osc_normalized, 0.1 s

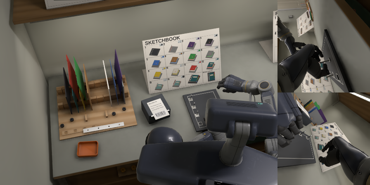R 668 8 97, 38 41 -83, 3 89 46, 9, tips 15 30 124, 15 64 126, 6 44 74, -10 40 66, -21 39 60. L 539 48 35, 59 58 -56, -70 71 0, 14, tips 17 -26 106, 17 -68 107, 6 -43 74, -10 -40 66, -22 -39 59. Base. Camera -486 124 1422, 61 18 -77, 23 -97 -4

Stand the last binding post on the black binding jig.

[0.000, 0.000, 0.000, 0.000, 0.000, 0.000, 0.81, 0.000, 0.000, 0.000, 0.000, 0.000, 0.000, 0.000, 0.000, 0.000, 0.000, 0.000, 0.000, 0.000, 0.000, 0.000, -0.018, -0.018, 0.048, 0.000, 0.000, 0.000, 0.69, 0.000, 0.000, 0.000, 0.000, 0.000, 0.000, 0.000, 0.000, 0.000, 0.000, 0.000, 0.000, 0.000, 0.000, 0.000, 0.000, 0.000, 0.000]
